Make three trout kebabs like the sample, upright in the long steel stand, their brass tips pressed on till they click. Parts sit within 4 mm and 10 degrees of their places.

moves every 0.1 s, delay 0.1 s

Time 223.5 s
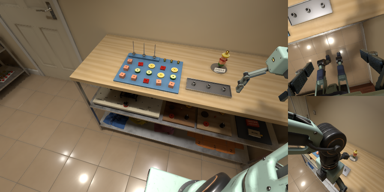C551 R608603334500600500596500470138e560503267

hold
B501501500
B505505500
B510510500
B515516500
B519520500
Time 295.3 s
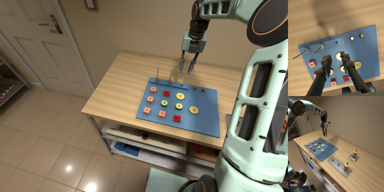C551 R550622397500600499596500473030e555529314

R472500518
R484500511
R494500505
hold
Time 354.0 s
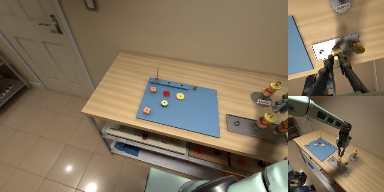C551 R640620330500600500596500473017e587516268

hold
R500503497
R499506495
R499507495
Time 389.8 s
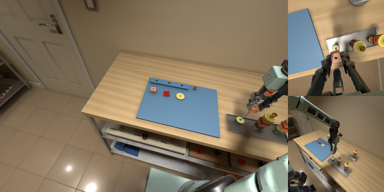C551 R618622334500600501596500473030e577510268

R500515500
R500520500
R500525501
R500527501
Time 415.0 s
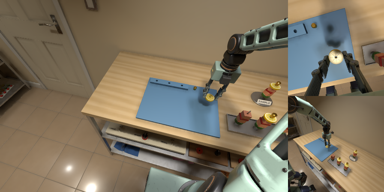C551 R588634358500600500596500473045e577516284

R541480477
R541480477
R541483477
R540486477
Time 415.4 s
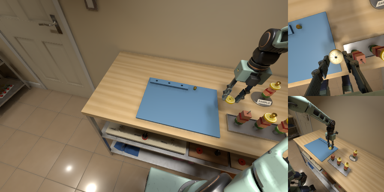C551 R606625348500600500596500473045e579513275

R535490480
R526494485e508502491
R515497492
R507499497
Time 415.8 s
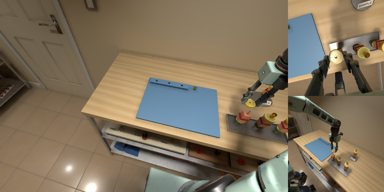C551 R619621340500600500596500473045e581513270

hold
hold
hold
R497503493
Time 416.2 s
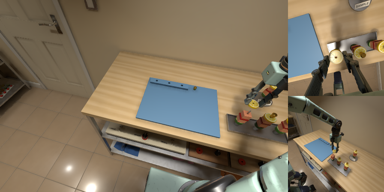C551 R620621340500600500596500473045e581513270

R495505486
R496507486
R497508490
R498509495
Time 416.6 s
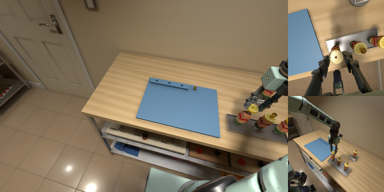C551 R618624334500600500596500473045e580511268

R500509499
R500512500
R500514500
R500512500
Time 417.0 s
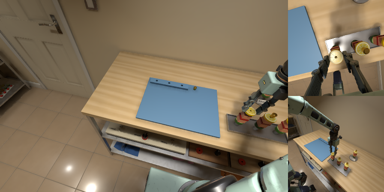C551 R618629334500600500596500473045e581512269

R500509501
R500505500
hold
hold
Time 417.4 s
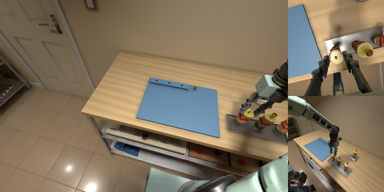C551 R618632334500600500596500473045e582513270

hold
R500500500500500500513
hold
hold
hold
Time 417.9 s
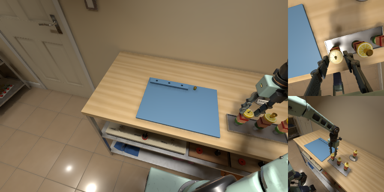C551 R618632334500600500596500473058e582513270

R500498500
R499488502
R496478506
R486479519
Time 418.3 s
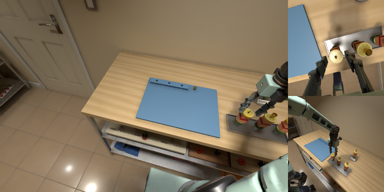C551 R618628334500600500596500473058e580512269

R477488534
R471502543
R470513544e507514529
R471519542
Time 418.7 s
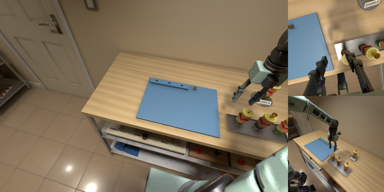C551 R608625349500600500596500473058e580515279

R472520541
R471521542
R471522542
R471522542
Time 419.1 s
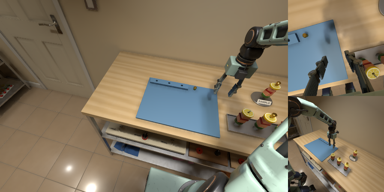C551 R597633365500600499596500473058e581522290

R472521542
R472520541
R473520539
R479516530
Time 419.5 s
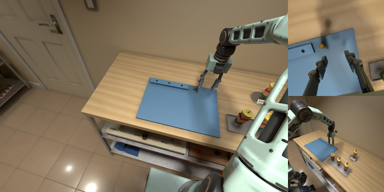C551 R585642384500600499596500473058e578533306

R486510521
R493504510
R498501503
hold
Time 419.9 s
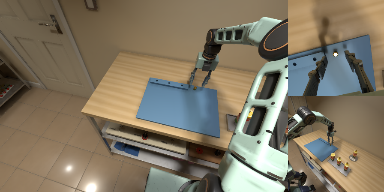C551 R578648393500600499596499473058e575540315

R501500500
hold
hold
R500509500500500500475e505506501
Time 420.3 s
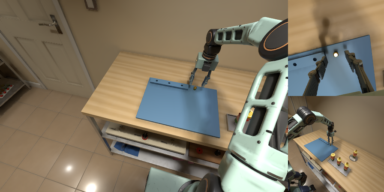C551 R578648393500600500596500473058e575540314

R500517500e505509504
R500519499
R500513500
R500507500
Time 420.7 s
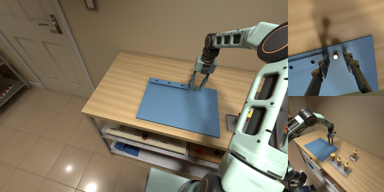C551 R578653393500600500596500473039e577542316

R500502500
hold
hold
R500500500500500500467
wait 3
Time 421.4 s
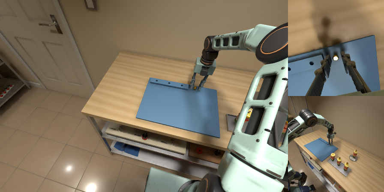C551 R578655393500600500596500473033e577543316

hold
hold
hold
hold
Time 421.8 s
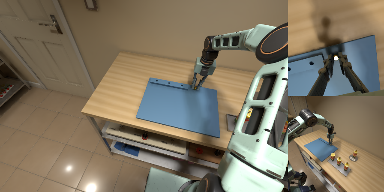C551 R578655393500600500596500473017e577543316

hold
hold
R501494498
R504484494
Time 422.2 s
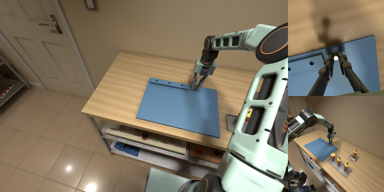C551 R578654393500600500596500473017e577543316

R511477485
R520475472
R526475464
R529476461
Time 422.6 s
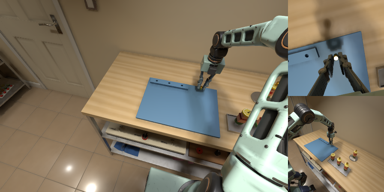C551 R586644382501600501596500473017e579532305

R529477461
R528478461
R528477460e506481465
R529477460
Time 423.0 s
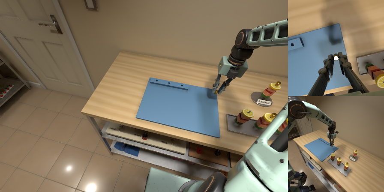C551 R598634365500600501596500473017e582521290

R529478460
R528479461
R528480461
R529481461
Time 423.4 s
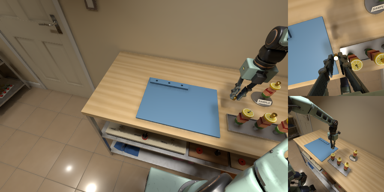C551 R610624348500600501596500473017e580514275

R525485466
R518491475
R511496485
R505499494
